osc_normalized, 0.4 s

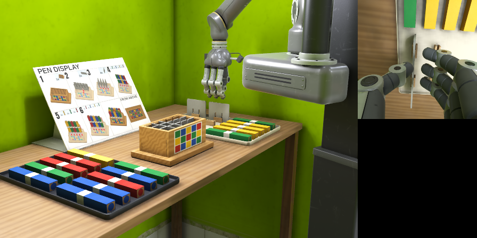R 683 -184 130, 0 0 -100, -37 93 0, 13, tips 0 -19 176, 30 17 178, 0 17 178, -30 17 178. Base. Camera -644 863 433, 82 -53 -24, -54 -84 0

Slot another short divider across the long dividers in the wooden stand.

[0.022, -0.040, -0.048, 0.000, 0.000, 0.000, 0.83, 0.000, 0.000, 0.000, 0.000, 0.000, 0.000, 0.000, 0.000, 0.000, 0.000, 0.000, 0.000, 0.000, 0.000, 0.000]
